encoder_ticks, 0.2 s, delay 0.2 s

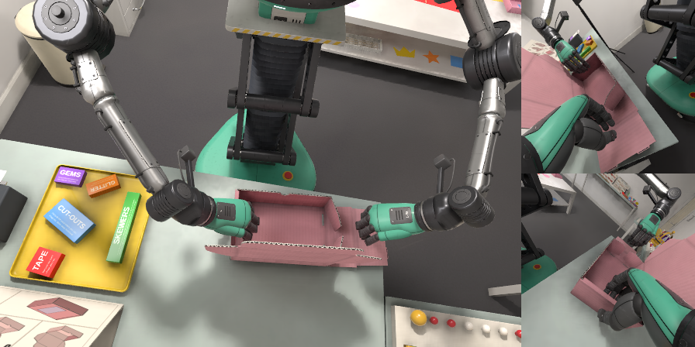R joints 65 36 -86 75 112 -55 -73, 468 -74 815, -5 5 -100, -9 99 6, 26, tips 15 26 125, 21 68 126, 4 67 125, -12 68 122, -27 70 109. L joints 36 49 -42 85 88 -75 -75, 457 242 833, 1 7 -100, 1 100 7, 5, tips 15 -37 125, 21 -57 125, 4 -57 125, -12 -57 122, -28 -59 109. Torso joints 313. Base. Camera 680 -75 1524, -43 7 -90, -6 99 10
2788,2459,1065,2900,3327,1424,1217,26,15,26,125,21,68,126,4,67,125,-12,68,122,-27,70,109,2462,2605,1573,3010,3052,1193,1200,5,15,-37,125,21,-57,125,4,-57,125,-12,-57,122,-28,-59,109,313,0,0,2048

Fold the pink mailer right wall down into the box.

2880,2518,1007,3041,3228,1453,1417,27,15,26,125,21,68,126,4,67,125,-12,67,122,-27,70,110,2450,2606,1572,3020,3047,1208,1213,5,15,-37,125,21,-57,126,4,-57,126,-12,-57,122,-28,-59,109,314,0,0,2048
